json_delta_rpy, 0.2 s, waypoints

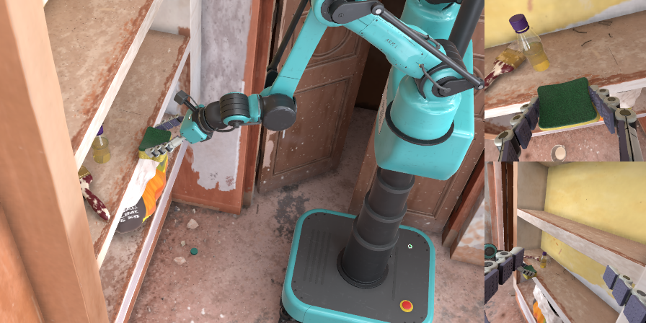R 534 -85 1443, 67 74 -7, 74 -67 -4, 116. L 672 329 1112, 77 0 -64, 0 -100 0, 75. Camera 291 1402 2373, 9 -64 -76, -98 -21 6

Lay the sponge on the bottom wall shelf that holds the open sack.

{"right": {"position": {"x": 0.6, "y": 0.2, "z": -0.2}}, "left": {"position": {"x": -21.6, "y": 55.6, "z": -14.9}, "rotation": {"roll": -0.4, "pitch": 0.4, "yaw": -0.6}, "grip": 0.63}}
